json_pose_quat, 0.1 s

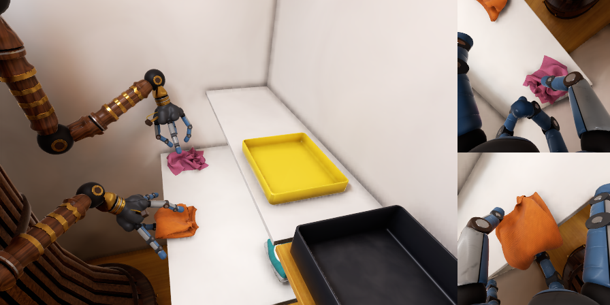R 396 2 817, 68 -4 -73, -73 4 -68, 79, tips 0 -93 185, 142 0 161, 0 6 176, -146 0 158. L 534 315 965, 20 -22 -96, -97 7 -22, 50, tips 0 35 179, 139 0 161, 0 -35 179, 26 0 113. Camera 395 -660 1615, 30 75 -59, 94 -35 3
{"right": {"position": [0.396, 0.002, 0.817], "rotation": [0.250, -0.638, 0.678, -0.266], "gripper": 0.079, "thumb": [0.000, -0.093, 0.185], "index": [0.142, 0.000, 0.161], "middle": [0.000, 0.006, 0.176], "ring": [-0.146, 0.000, 0.158]}, "left": {"position": [0.534, 0.315, 0.965], "rotation": [0.000, -0.663, 0.733, -0.150], "gripper": 0.050, "thumb": [0.000, 0.035, 0.179], "index": [0.139, 0.000, 0.161], "middle": [0.000, -0.035, 0.179], "ring": [0.026, 0.000, 0.113]}}

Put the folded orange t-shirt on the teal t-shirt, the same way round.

{"right": {"gripper": 0.057, "thumb": [0.000, -0.069, 0.188], "index": [0.147, 0.000, 0.156], "ring": [-0.146, 0.000, 0.157]}, "left": {"thumb": [0.000, 0.034, 0.180], "index": [0.140, 0.000, 0.160], "ring": [0.025, 0.000, 0.113]}}
